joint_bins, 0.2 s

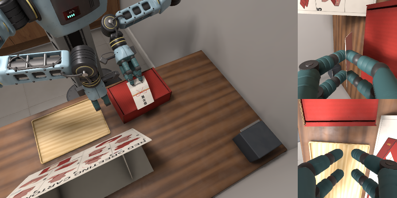R joints 104 50 -101 109 98 -87 72, 452 -187 149, 0 0 -100, 97 -24 0, 11, tips 19 -14 131, 19 14 131, -19 14 131, -19 -14 131. L joints 86 22 -97 123 24 -85 93, 483 -37 171, 82 -21 -53, -51 13 -85, 0, tips 19 3 130, 19 -8 131, -19 -7 130, -19 5 130. Torso joints 632. Base. Camera 811 -317 774, -34 37 -87, 71 71 3

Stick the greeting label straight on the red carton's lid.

128 128 128 128 128 128 128 26 128 128 128 128 128 128 128 128 128 128 128 128 125 128 125 133 124 123 132 0 128 128 128 128 128 128 128 128 128 128 128 128 128 128 128 128
